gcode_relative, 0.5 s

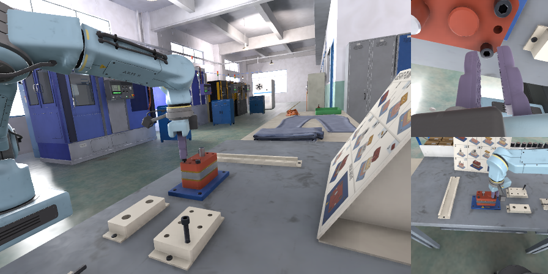R 286 -476 104, 0 0 -100, -89 -46 0, 17. Camera -171 -785 237, 87 46 -18, 45 -89 -8

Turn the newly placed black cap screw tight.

G91 G1 X-6.7 Y4.7 Z-0.2 A0.2 B0.0 C54.1 S16.6
